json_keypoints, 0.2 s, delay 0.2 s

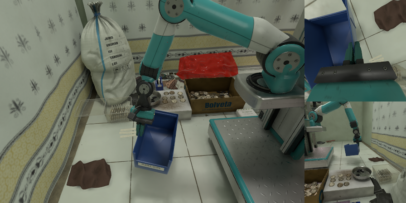R 686 -122 238, 19 38 -90, 96 -25 10, 3. Camera 640 391 774, -2 -80 -60, -100 6 -4
{"arm": {"points": [662.3, -167.7, 346.4, 674.6, -118.6, 237.0, 696.6, -124.4, 239.2]}}

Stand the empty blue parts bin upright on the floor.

{"arm": {"points": [671.8, -151.7, 253.0, 676.3, -88.6, 150.6, 695.7, -93.7, 150.2]}}
